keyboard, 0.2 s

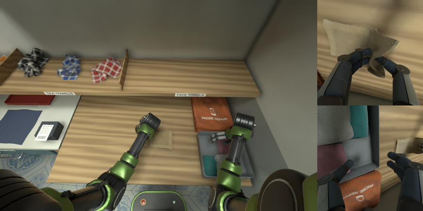R 349 812 321, -44 90 1, -90 -44 1, 79, tips 0 -48 145, 12 47 146, -12 47 146. L -73 889 387, 16 98 9, -99 16 2, 6, tips 0 18 144, 12 -5 145, -12 -6 145. Base. Head 0 54. Camera 968, 0 81 58, 100 0 0

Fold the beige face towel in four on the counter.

L> d17 r3 j3 x6
